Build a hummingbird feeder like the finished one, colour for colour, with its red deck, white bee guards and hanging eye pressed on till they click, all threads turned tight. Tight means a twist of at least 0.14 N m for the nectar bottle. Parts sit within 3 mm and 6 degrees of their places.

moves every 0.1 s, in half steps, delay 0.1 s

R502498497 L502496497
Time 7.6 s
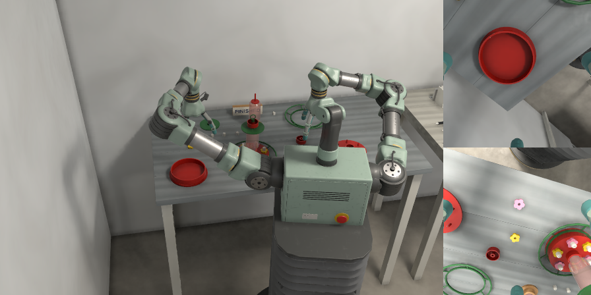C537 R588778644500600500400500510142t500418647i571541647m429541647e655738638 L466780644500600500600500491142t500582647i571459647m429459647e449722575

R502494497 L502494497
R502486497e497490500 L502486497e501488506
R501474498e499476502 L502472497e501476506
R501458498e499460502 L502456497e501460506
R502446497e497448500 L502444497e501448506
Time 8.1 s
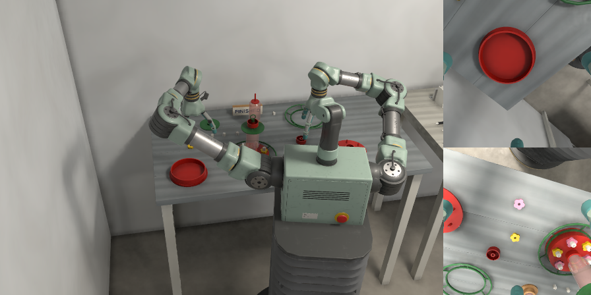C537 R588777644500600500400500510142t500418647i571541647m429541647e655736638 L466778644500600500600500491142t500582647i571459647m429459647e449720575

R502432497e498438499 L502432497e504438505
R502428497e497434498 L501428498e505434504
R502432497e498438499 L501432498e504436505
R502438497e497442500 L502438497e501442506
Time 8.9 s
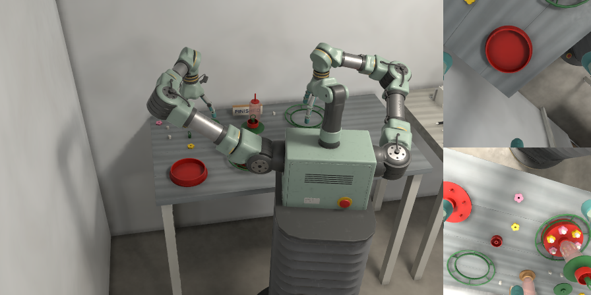C537 R588757644500600500400500509142t500418647i571541647m429541647e655717637 L466759644500600500600500491142t500582647i571459647m429459647e450701575

R502442497e499446502 L501442496e501444506
R502442497e499446502 L501442496e501444506
R502444497e499446502 L502444497e501446506
R502444497e499446502 L502442497e501446506
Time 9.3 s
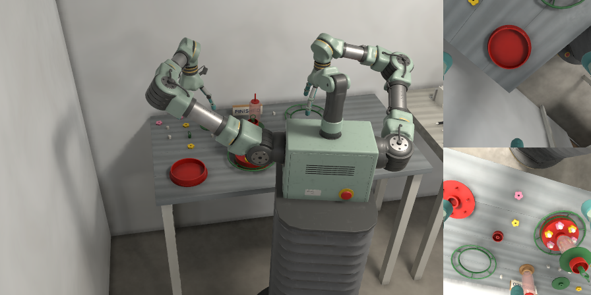C537 R588748644500600500400500510142t500418647i571541647m429541647e655708638 L466750644500600500600500491142t500582647i571459647m429459647e450692575

R502444497e499446502 L502444497e501446506
R502444497e499446502 L502444497e501446506
R502444497e499448502 L502444497e501446506
R502450497e498452503 L502448497e499448507
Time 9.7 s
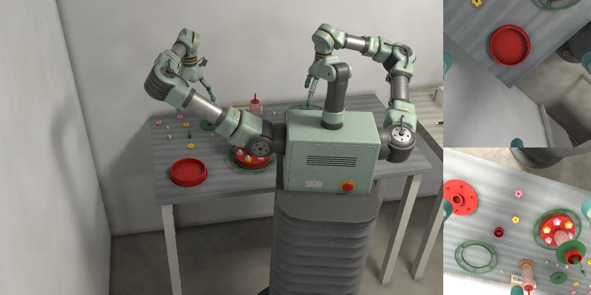C537 R588739644500600500400500510142t500418647i571541647m429541647e655699637 L466741644500600500600500491142t500582647i571459647m429459647e450683575

R502458497e499458504 L502458497e497456508
R502472497e499472504 L502472497e497470508
hold
hold
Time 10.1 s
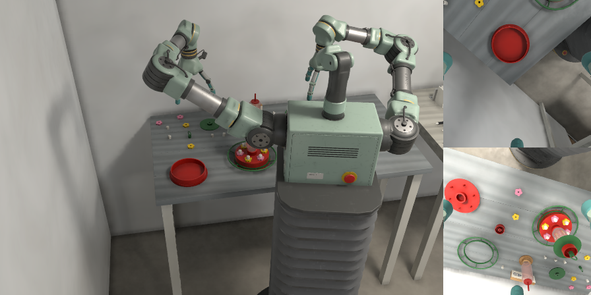C537 R588732644500600500400500510142t500418647i571541647m429541647e655692638 L466734644500600500600500491142t500582647i571459647m429459647e450676575

hold
hold
R502496497
hold
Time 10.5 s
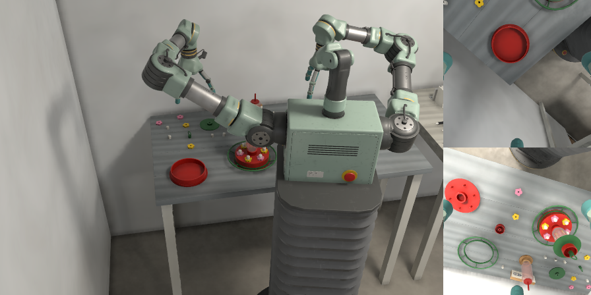C537 R587732644500600500400500510142t500418647i571541647m429541647e655692638 L466734644500600500600500491142t500582647i571459647m429459647e449676575

hold
Rt500495498i504503498m496503498
Rt500486492i513507493m487507493
Rt500478485i520512486m480512486
Rt500478483i521512484m479512484
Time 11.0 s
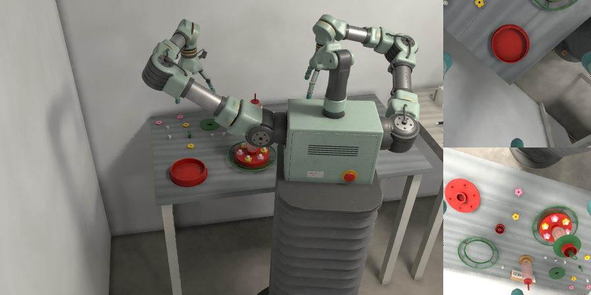C537 R588732644500600500400500510142t500410642i578545643m422545643e655692638 L466733644500600500600500491142t500582647i571459647m429459647e449675575

Rt500485487
hold
hold
hold
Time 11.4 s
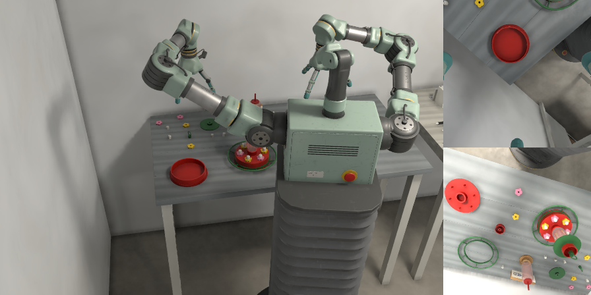C537 R588732644500600500400500510142t500391627i595555629m405555629e655692638 L466733644500600500600500491142t500582647i571459647m429459647e449675575

R512502494t500504503i496498502m504498502 L506504495
R525510494t500512510i489493508m511493508 L515516491
R553522490500498500500t500512510 L529536482
R577536489500496500500t500512510i490494507m510494507 L542554475
R604548487500494500500t500503502i497498502m503498502 L554574466
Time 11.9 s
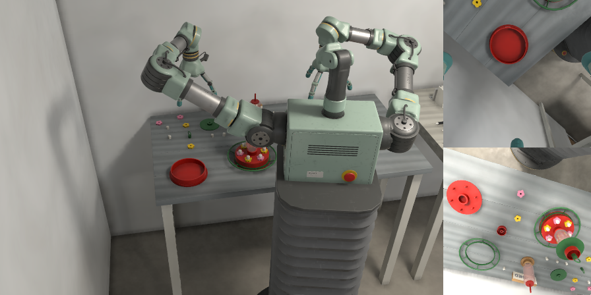C537 R592734644500600500400500509142t500402636i586549636m414549636e658693638 L468737643500600500600500491142t500582647i571459647m429459647e449677575

R619556484t500518508i478487510m522487510 L562586462
R629560481500494500500t500505502i493496504m507496504 L562588459
R632562481500494500500t500514506i481489508m520489508 L557578463
R632564481500494500500t500497500i505503499m495503499 L542560469
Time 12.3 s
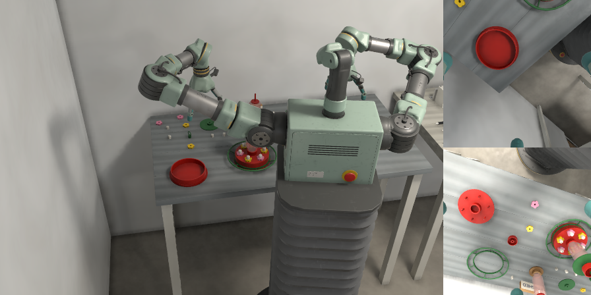C537 R611743642500600500400500506142t500414642i572541644m428541644e676700633 L478751637500600500600500491142t500582647i571459647m429459647e445685575

R632564481500494500500t500493497i509505496m491505496 L530540478
R632564481 L515522487
R632564481501494498500 Le497512508
R632564481501494498500t500498499
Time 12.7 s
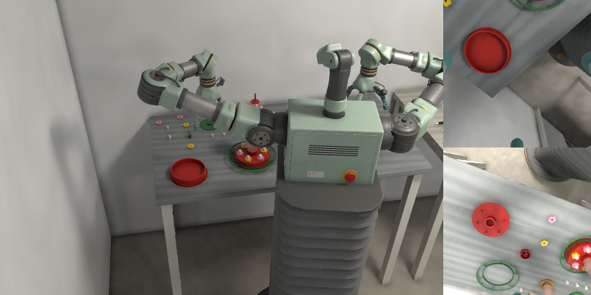C537 R632754639499600500400499503142t500408640i579545641m421545641e696708621 L482758634500600500600500491142t500582647i571459647m429459647e443690577

R630564482501494498500
R630564482500494500500
R632564483500494500500
R633564482500494500500
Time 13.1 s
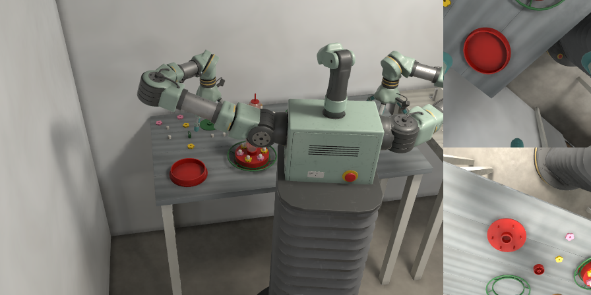C537 R653765637499600500400499499142t500407640i580546640m420546640e712715604 L483758634500600500600500491142t500582647i571459647m429459647e442691577

R633564482
R632564481501494498500
R630562482500494497500
R630564482500494497500
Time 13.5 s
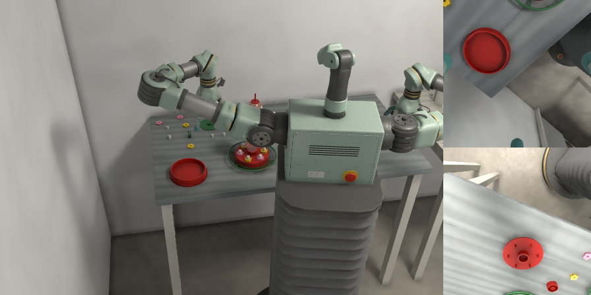C537 R675776634499600500400499496142t500407640i580546640m420546640e722720584 L483758634500600500600500491142t500582647i571459647m429459647e442691577

R629562484501494498500
R630564482
R629564481500494500500
R630564482
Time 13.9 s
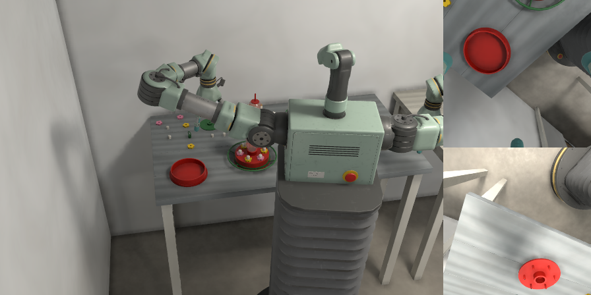C537 R696787632499600500400499493142t500407640i581546640m420546640e726723570 L483758634500600500600500491142t500582647i571459647m429459647e442691577

R630564482501494498500
R630562482501494498500
R629562481501494498500
R629562481501494498500
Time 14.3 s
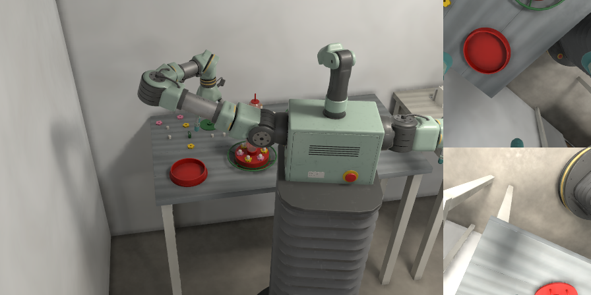C537 R717798629499600500401499489142t500407640i581546640m420546640e727725561 L483758634500600500600500491142t500582647i571459647m429459647e442691577

R630564482501494498500
R630564482501494498500
R628562483
R618558485501496498500e497516540
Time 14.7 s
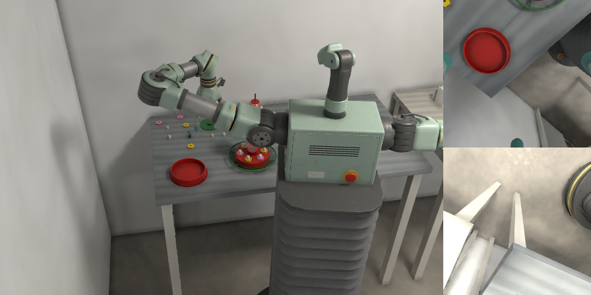C537 R738809627499600500401499486142t500407640i581546640m420546640e727726561 L483758634500600500600500491142t500582647i571459647m429459647e442691577

R605550485501496498500
R581536490
R556522490500496497500
R528512494500498497500
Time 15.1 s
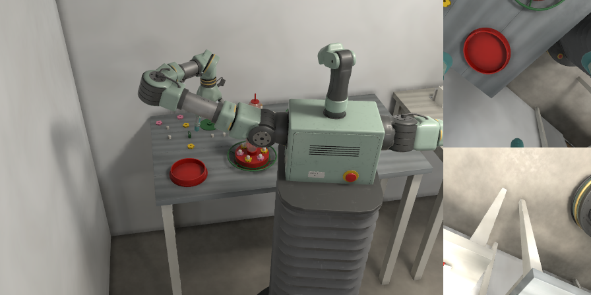C537 R755817625499600500401499484142t500407640i581546640m420546640e726729567 L483758634500600500600500491142t500582647i571459647m429459647e442691577

hold
hold
hold
hold
hold
